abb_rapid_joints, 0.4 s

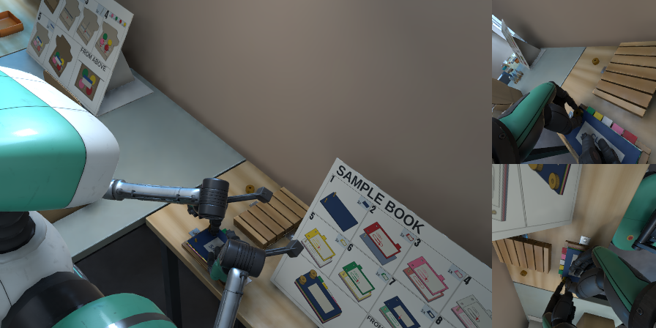R joints 16 5 -28 110 26 -80 153, 478 55 64, 48 84 -26, -12 -23 -97, 16, tips 15 31 125, 21 63 125, 4 62 125, -12 63 121, -28 65 110. L joints 48 24 -59 101 9 -115 105, 495 129 40, 0 1 -100, -53 -85 -1, 6, tips 15 -32 124, 16 -62 125, 7 -44 64, -10 -41 57, -22 -41 52. Torso joints 220. Base. Camera -54 -510 1000, 52 52 -68, 73 -68 4
T_ROB_R: MoveAbsJ [15.7,5.3,-28.1,110.4,26.3,-79.8,152.6], vmax, fine, tool0;
T_ROB_R: g_MoveTo 16.4;
T_ROB_R: Set_thumb [15.1,31.2,124.6];
T_ROB_R: Set_index [20.7,62.8,125.2];
T_ROB_R: Set_middle [4.2,62.4,124.5];
T_ROB_R: Set_ring [-12.1,63.3,121.4];
T_ROB_R: Set_little [-27.8,64.9,109.7];
T_ROB_L: MoveAbsJ [48.1,23.8,-58.6,100.7,9.3,-115.3,105.5], vmax, fine, tool0;
T_ROB_L: g_MoveTo 5.8;
T_ROB_L: Set_thumb [14.7,-31.8,124.4];
T_ROB_L: Set_index [15.9,-61.8,125.3];
T_ROB_L: Set_middle [6.9,-43.5,64.1];
T_ROB_L: Set_ring [-9.8,-40.8,57.4];
T_ROB_L: Set_little [-21.6,-40.9,52.0];
Set_torso [220.0];
Set_base [0.0,0.0,0.0];

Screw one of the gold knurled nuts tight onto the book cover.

T_ROB_R: MoveAbsJ [15.3,5.4,-27.9,110.2,26.4,-79.2,152.3], vmax, fine, tool0;
T_ROB_R: g_MoveTo 19.1;
T_ROB_R: Set_thumb [15.1,31.3,124.6];
T_ROB_R: Set_index [20.7,62.9,125.2];
T_ROB_R: Set_middle [3.2,67.4,126.5];
T_ROB_R: Set_ring [-12.1,62.8,121.4];
T_ROB_R: Set_little [-27.7,65.0,109.6];
T_ROB_L: MoveAbsJ [48.4,37.0,-62.6,111.8,14.2,-94.7,84.9], vmax, fine, tool0;
T_ROB_L: g_MoveTo 0.0;
T_ROB_L: Set_thumb [17.0,-43.7,121.2];
T_ROB_L: Set_index [17.2,-52.1,122.5];
T_ROB_L: Set_middle [6.9,-44.6,63.2];
T_ROB_L: Set_ring [-9.9,-41.4,56.9];
T_ROB_L: Set_little [-21.5,-41.8,51.1];
Set_base [0.2,-0.2,0.0];
